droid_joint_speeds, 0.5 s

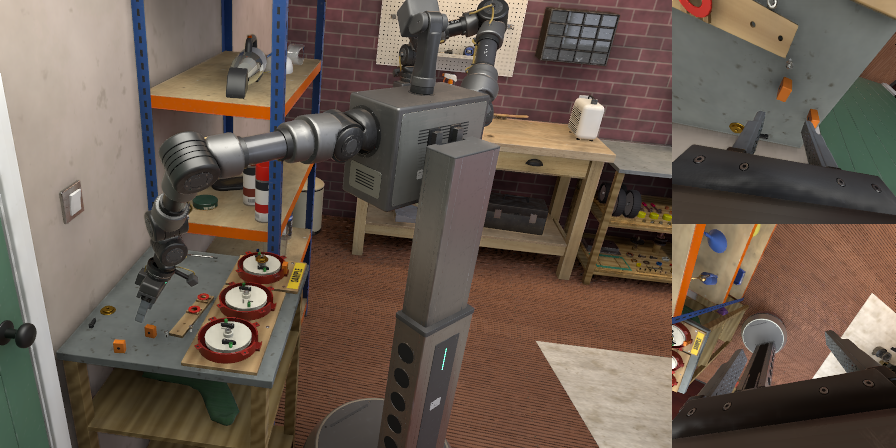R joints -29 137 39 127 -64 31 162, 411 -343 452, 0 0 -100, 0 -100 0, 110. L joints 11 92 -66 100 -23 -23 -41, 284 689 85, 23 28 -93, -74 67 2, 52. Torso joints 920. Base. Camera -910 1109 949, 67 -60 -44, -63 -77 7

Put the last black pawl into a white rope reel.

[0.00, 0.00, 0.00, 0.00, 0.00, 0.00, 0.00, 0.00, 0.20, -0.40, 0.19, -0.69, 0.03, -0.04, -0.35, 0.53, 0.000, 0.000, 0.000, 0.000]
